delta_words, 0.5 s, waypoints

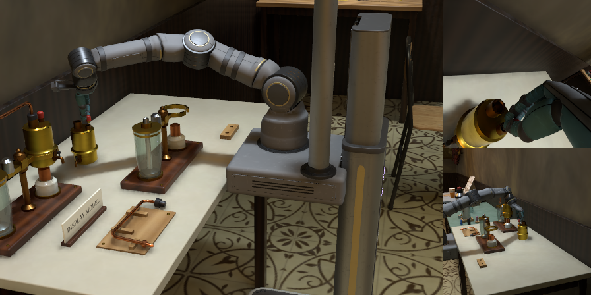R -411 590 1596, -2 100 0, -18 0 98, 2, tips 14 32 104, 19 41 104, 5 53 104. Base. Camera 733, -1 40 92, 100 3 0

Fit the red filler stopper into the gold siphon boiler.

R left 2 down 4 near 1 close 2t500505498i499498499m500496499 B500500500
